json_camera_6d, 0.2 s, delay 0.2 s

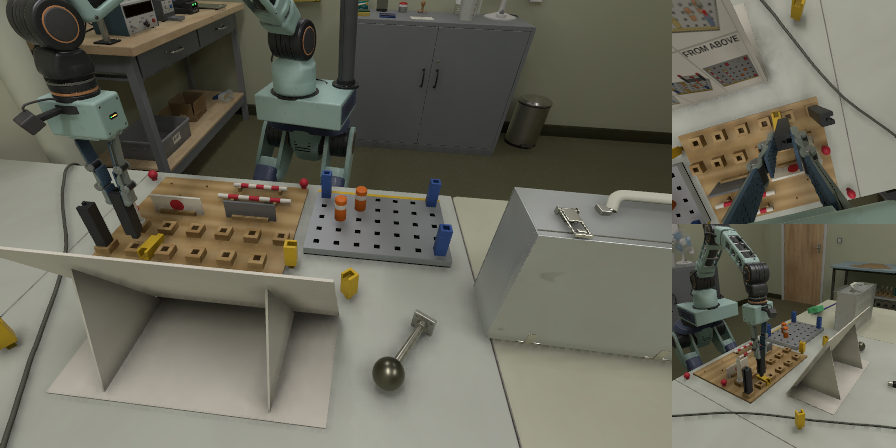R -408 -59 649, -4 78 62, -99 -11 7, 23. Base. Camera 533, 3 -78 -63
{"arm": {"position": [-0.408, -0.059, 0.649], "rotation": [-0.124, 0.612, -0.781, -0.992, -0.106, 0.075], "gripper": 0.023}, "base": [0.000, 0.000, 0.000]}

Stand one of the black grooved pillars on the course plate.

{"arm": {"position": [-0.314, -0.078, 0.638], "rotation": [-0.116, 0.614, -0.781, -0.993, -0.100, 0.070], "gripper": 0.012}, "base": [0.000, 0.000, 0.000]}
